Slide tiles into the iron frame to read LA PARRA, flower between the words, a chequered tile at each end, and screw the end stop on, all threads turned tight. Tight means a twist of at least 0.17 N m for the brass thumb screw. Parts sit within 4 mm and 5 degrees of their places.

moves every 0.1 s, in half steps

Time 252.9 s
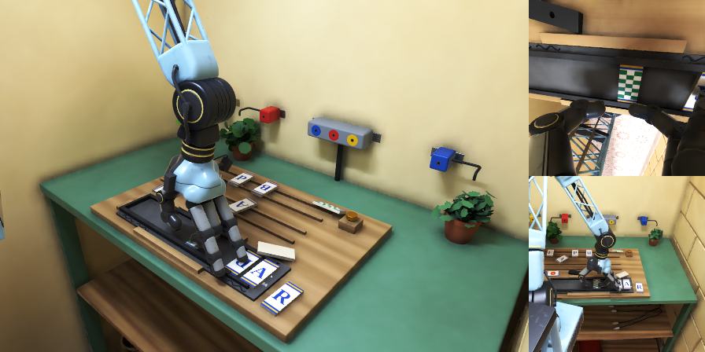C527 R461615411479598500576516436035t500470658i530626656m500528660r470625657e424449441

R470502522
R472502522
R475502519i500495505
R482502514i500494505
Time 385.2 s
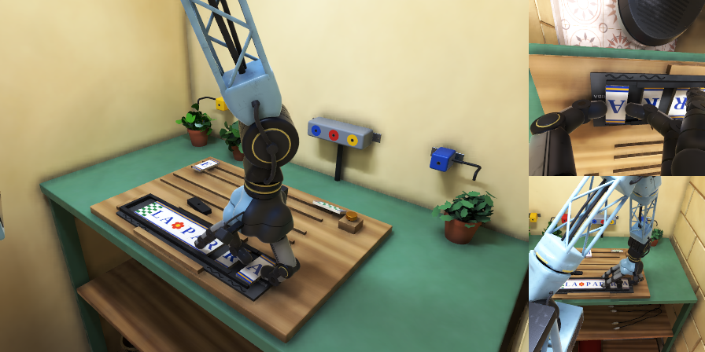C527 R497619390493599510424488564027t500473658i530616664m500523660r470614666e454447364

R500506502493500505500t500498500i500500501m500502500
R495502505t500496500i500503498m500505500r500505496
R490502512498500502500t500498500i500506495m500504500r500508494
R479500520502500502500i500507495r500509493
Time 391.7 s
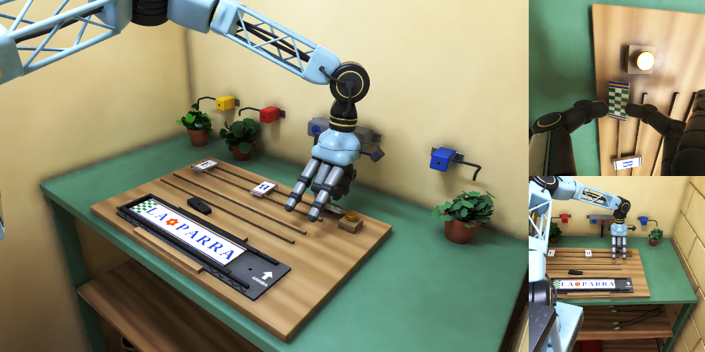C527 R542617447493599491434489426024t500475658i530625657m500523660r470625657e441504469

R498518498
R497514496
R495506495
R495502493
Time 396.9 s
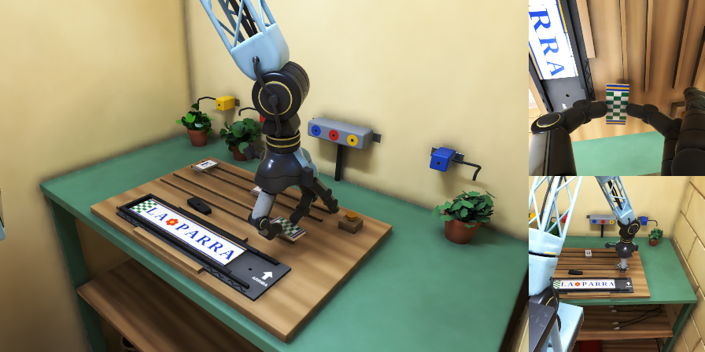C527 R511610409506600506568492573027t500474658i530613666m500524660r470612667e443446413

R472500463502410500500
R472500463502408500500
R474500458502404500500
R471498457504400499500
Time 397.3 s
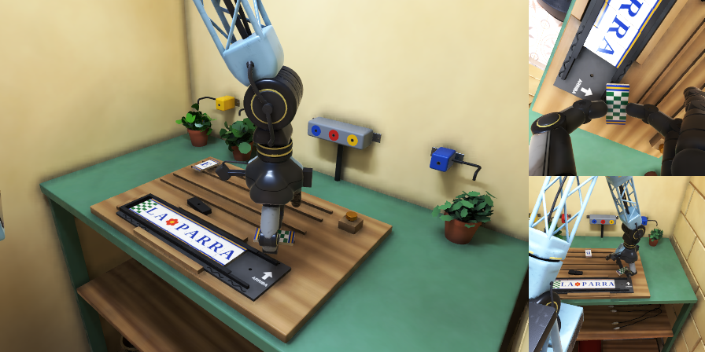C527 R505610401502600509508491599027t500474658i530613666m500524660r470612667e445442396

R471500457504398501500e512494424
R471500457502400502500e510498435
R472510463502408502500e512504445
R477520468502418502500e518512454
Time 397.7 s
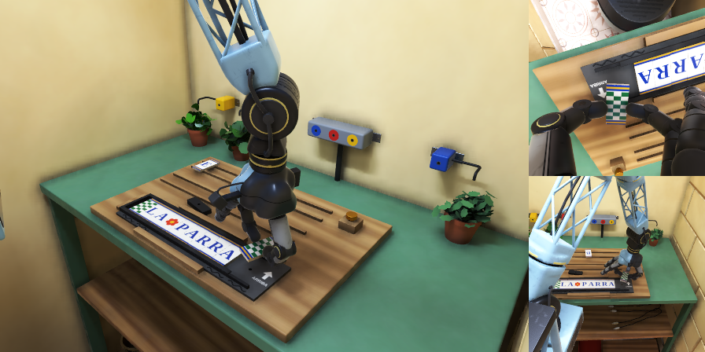C527 R499612392494599509437489577027t500474658i530613666m500524660r470612667e448442379

R483524475500440502500e521516470
R491520485500460502500
R495514493500480500500
R497506496500494500500
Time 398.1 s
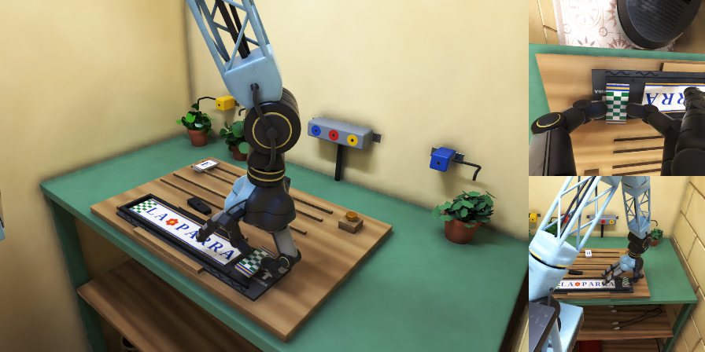C527 R498615390491599508424488563027t500474658i530613666m500524660r470612667e451444376

hold
hold
R504508499506500497500
R506514499509500492500
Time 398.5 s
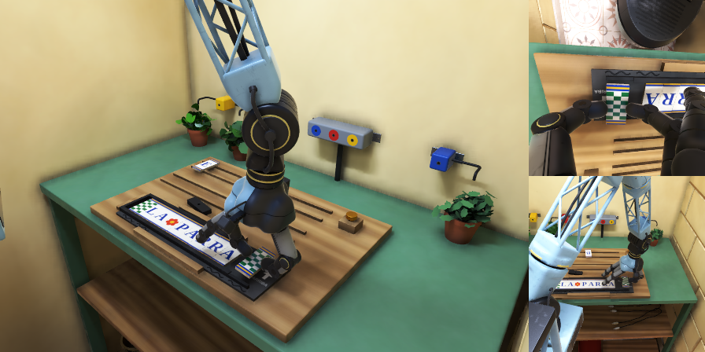C527 R498616390493599510424488563027t500474658i530613666m500524660r470612667e451444375

R504516497509500492500m500498499r500501499
R500512500
R496508501i500501499r500502499
R495506497t500501499r500501499
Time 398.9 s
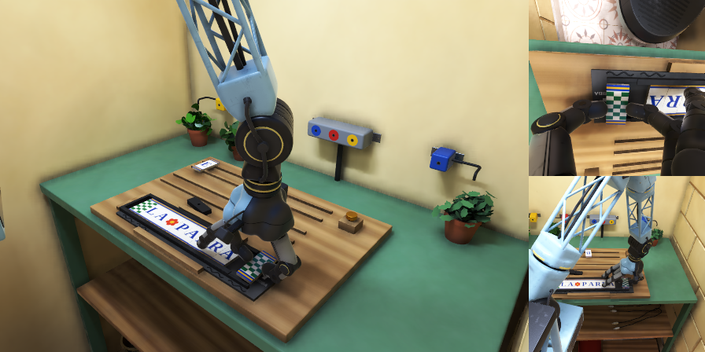C527 R498618390495599512423489563027t500474658i530613666m500524660r470614665e452446371

R497506496496500503500t500501500i500501500m500499500r500499500
R500508498493500507500t500499500i500500501m500501500r500499501
R502508502491500508500
R501506504493500505500t500498500i500499501m500502500
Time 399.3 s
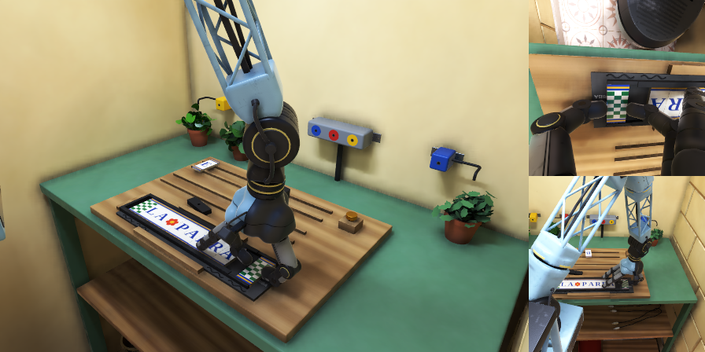C527 R498619389491599508424488564028t500473658i530614666m500525660r470614666e454447374

R497502505t500496500i500504496m500504500r500505496
R491500508500500502500t500497500i500506495r500508494
R486498511r500509493
R482498514502500502500i500505496r500506495
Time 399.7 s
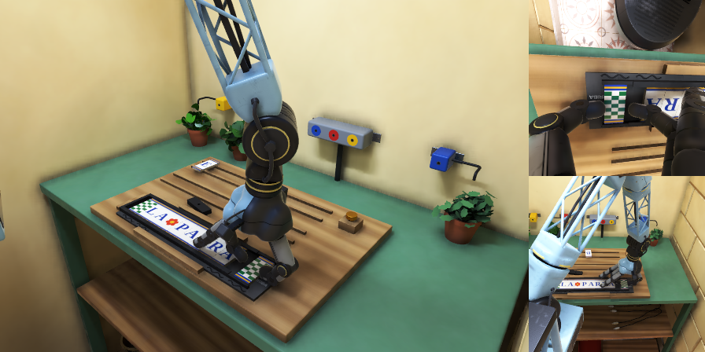C527 R496619391490599508424487564035t500470658i530616664m500528660r470622659e454447376

R479500518i500505496
R477500519502500502500i500505496
R475500519i500505496r500502498
R475498519i500504496r500502498
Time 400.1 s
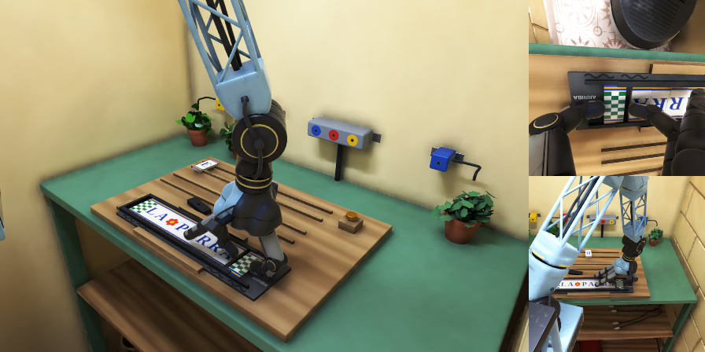C527 R491620395489599509424486563035t500470658i530621660m500528660r470622659e453446377

R479498518i500503497
R485500515i500504496
R490502510i500503497r500503497
R493500505
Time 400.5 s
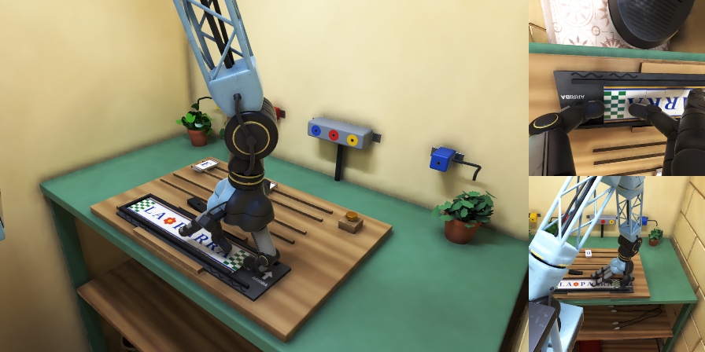C527 R488620398489599509424486563036t500469658i530619662m500528660r470622660e452446379

hold
R498500500i500503497
Ri500503497
Ri500503497
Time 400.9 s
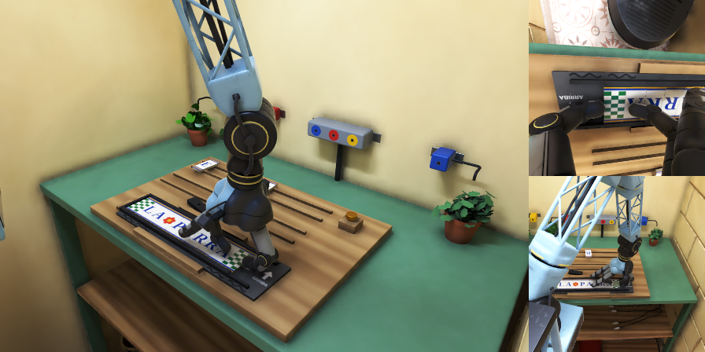C527 R488620398489599509424486563036t500469658i530617664m500528660r470622660e452445379

R500498500i500503498
R502492500
R502486500i500505496e489492508
R502482500i500505495r500504496
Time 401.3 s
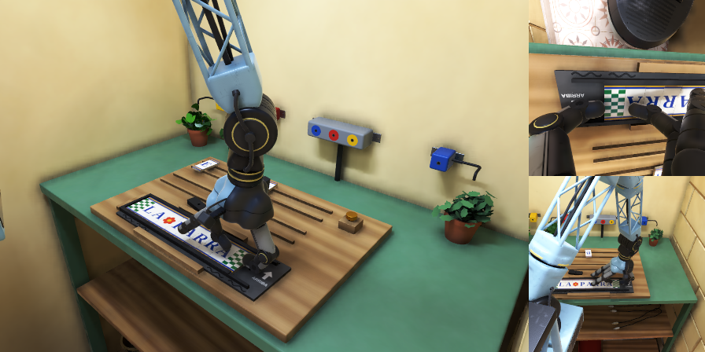C527 R488618398489599510424486563035t500469658i530621660m500528660r470622660e451445379

R498478502t500499500i500504496m500501500
R491470518498502498500t500495500i500504496m500505500
R479462539498504498500t500492503i500505496m500508503r500505496
R466468568495508497500t500489508m500510508
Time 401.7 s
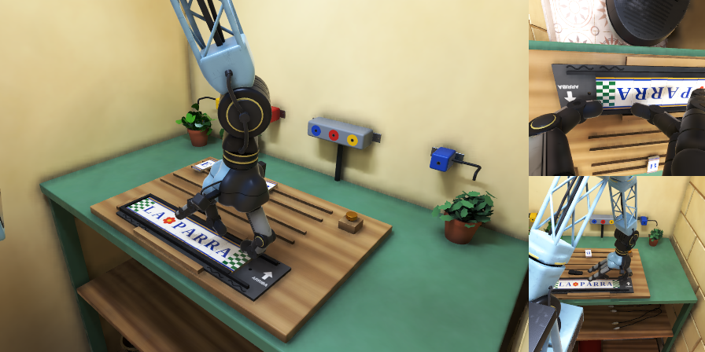C527 R486611403491599509425487565047t500464660i530623659m500534663r470624658e445440382

R456480588495510495500t500490512m500511513r500502498
R447492606495512493500t500488514m500507512e460484569
R441498615493512493500t500488510m500509508e467490561
R439498618493512493500t500490506m500509505e471496561
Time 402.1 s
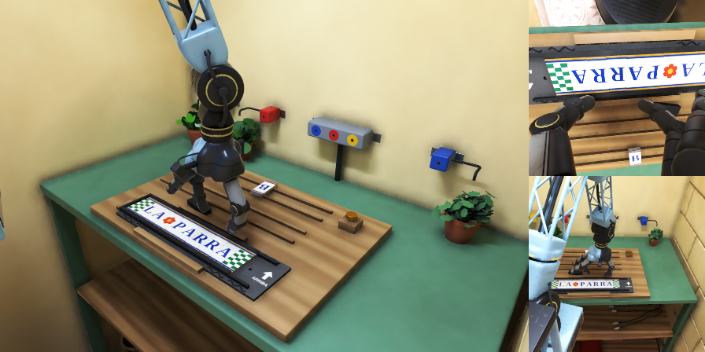C527 R475610425496600504431494572075t500449675i530625657m500547677r470624657e437437395

R441500617493512495500m500507502e473498562
R446502608495510495500t500498500e479502559
R453504595495510495500e484506552
R465510572497508496500e490510545
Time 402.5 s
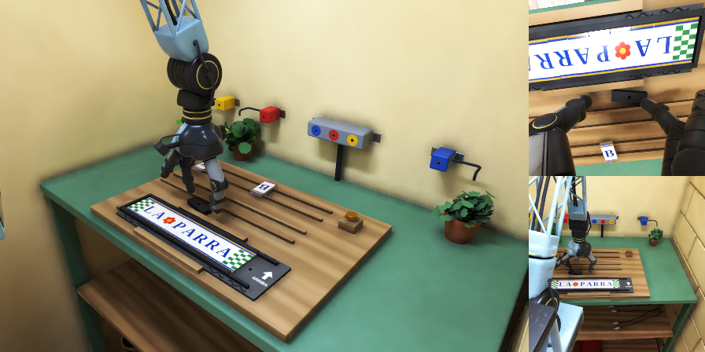C527 R465610446500600500436500577084t500445676i530625657m500552678r470624657e432437408

R477514547500506498500
R488512523
R495506507500500500500
R500500498
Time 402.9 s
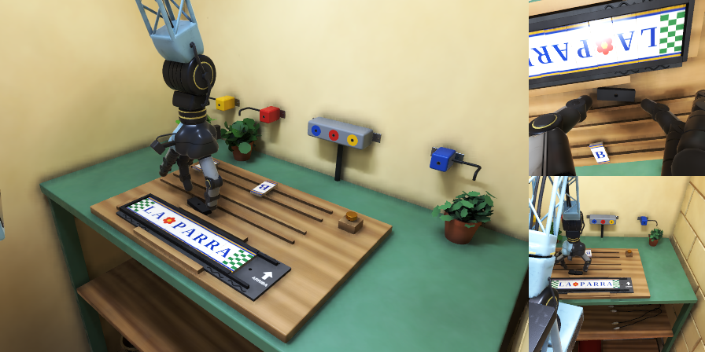C527 R463612450500600500437500578084t500445676i530625657m500552678r470624657e432439414

hold
hold
hold
R500510500500502500500
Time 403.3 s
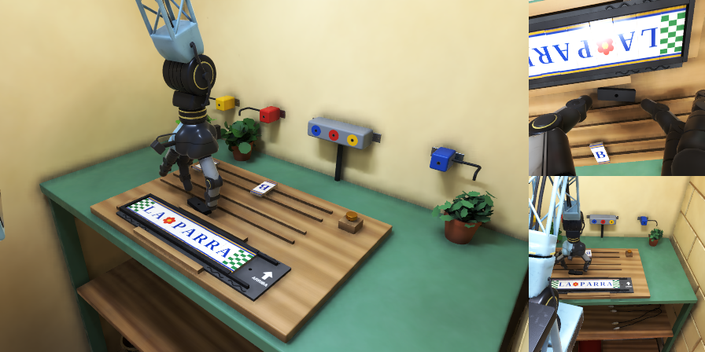C527 R463612450500600500437500578084t500445676i530625657m500552678r470624657e432439414

R500518500
R502524500500502500500
R502522502t500501500m500498500
R500516500t500505500m500495500
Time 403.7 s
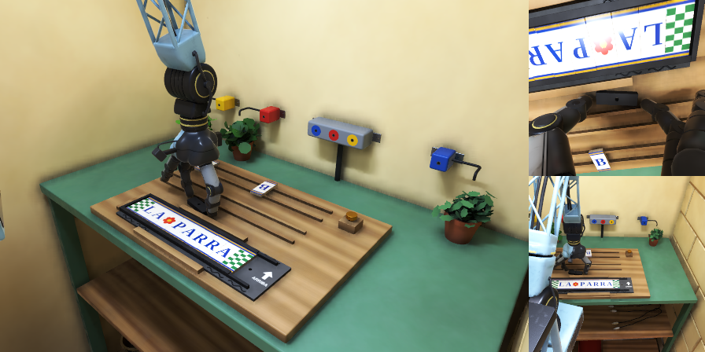C527 R463617450500600500438500579082t500446676i530625657m500552678r470624657e434441416

R498510500t500508496m500491496
R498506500t500506498m500495499
R500506500t500505496m500495495
R500506500t500503501i500499501m500496500r500499501
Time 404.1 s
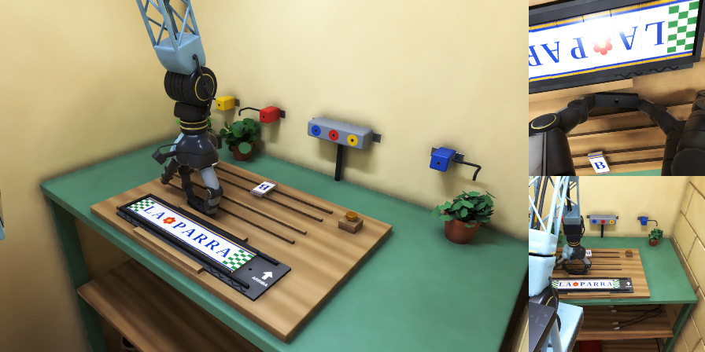C527 R463618450500600500438500579071t500452673i530625657m500546675r470624657e435442417

R500506500t500505501i500496504m500493500r500494505
R498504502i500493506r500493506
R495504505500498500500i500493506r500492506
R489506508i500494505r500492506
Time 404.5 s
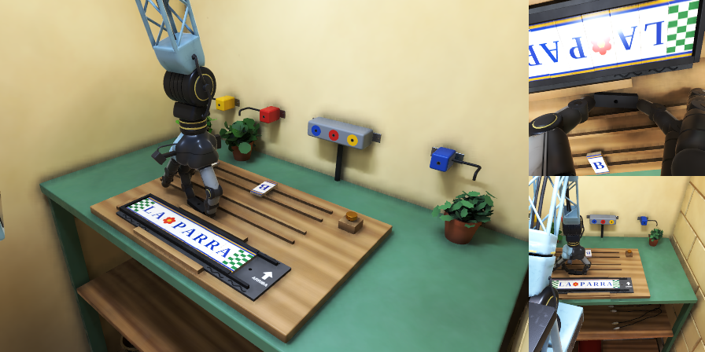C527 R463618451501600500438501578070t500450675i530618663m500544676r470616664e435442418

R484506513i500495504m500495500r500492506
R477506519r500492505
R472506524
R465506527
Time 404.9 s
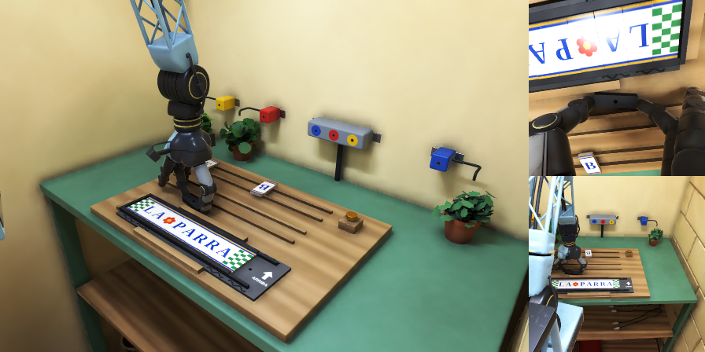C527 R458618454501600500438501578070t500450675i530614666m500544675r470607670e432442421

R459506532m500496500r500498501
R452506538
R447506541
R445506543
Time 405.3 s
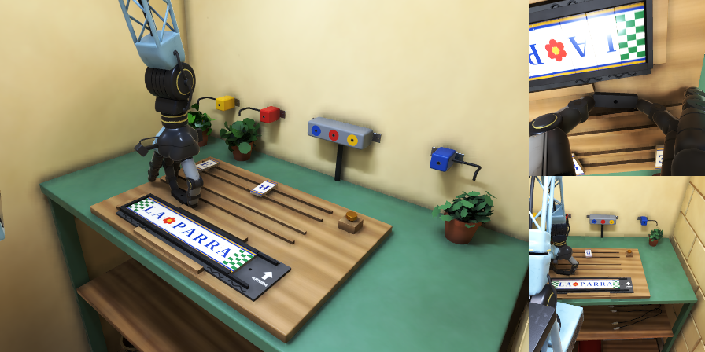C527 R449618462501600500438501578070t500450675i530614666m500544675r470606670e427442427

R445506543
R449506540
R454506535
R461506530
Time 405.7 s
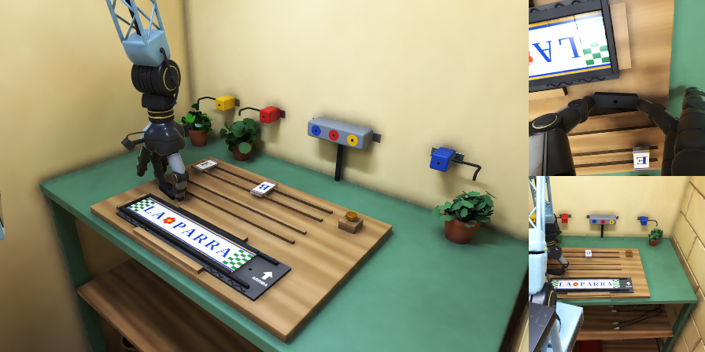C527 R440618470501600500438501578070t500450675i530614666m500544675r470606670e420442433

R466506525
R473506519
R479506516
R486506511
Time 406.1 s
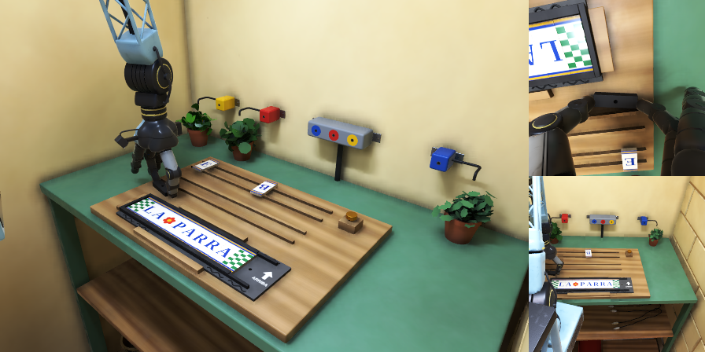C527 R435618474501600500438501578070t500450675i530614666m500544675r470606670e417442436

R489504506t500505500m500497500
R494502503t500502500m500499500
R496496501t500500501m500500501
R498488500t500499501m500500502
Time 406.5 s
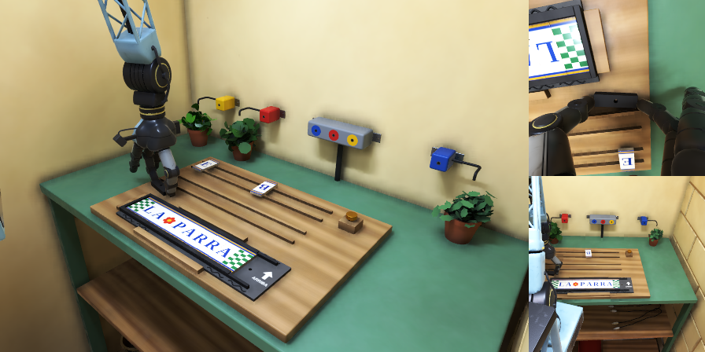C527 R434618474501600500438501578073t500449675i530614666m500545676r470606670e416442436

R500480500t500504500i500510491m500498500r500518487
R500478500t500507499i500508493m500493498r500514490
R500480498500506502500i500501499m500494498r500504497
R500478498502522502500t500501498i500504496m500502498r500507495
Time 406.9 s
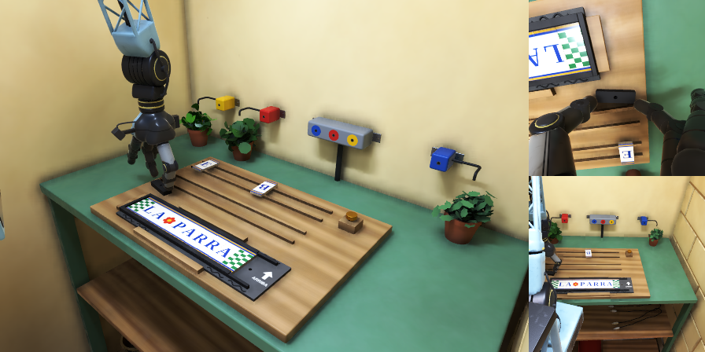C527 R434614474500600500440500580061t500455675i530620661m500539675r470618662e415439433

R502476500502540502500t500502493m500501494
R500482500504562501500t500505488i500505496m500497489
R500492498504582501500t500509485m500492487
R500498498506594501500t500510489m500491491
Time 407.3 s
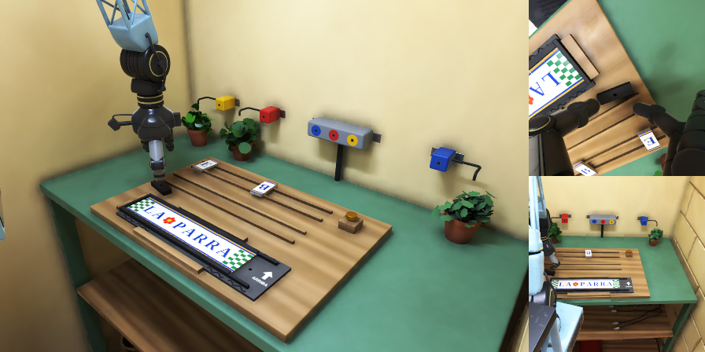C527 R434611474500600503484497599049t500462662i530626656m500534662r470623658e411436431

R498500498508598500500m500491496
R498502498508600498500t500504498
R497504496506598499500t500503500m500495500
R498512498506588497500t500503501m500495500
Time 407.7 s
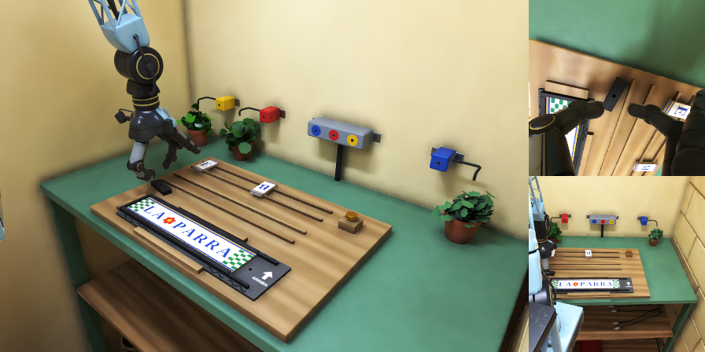C527 R434611474504600507552491585034t500469656i530625657m500526660r470623659e404436434

R500522498504574497500t500505502
R500524498502552498500t500503500m500499499
R500518500502532498500t500503499i500496503m500497498r500498501
R498510500502514498500t500501500i500499500m500499500r500502498
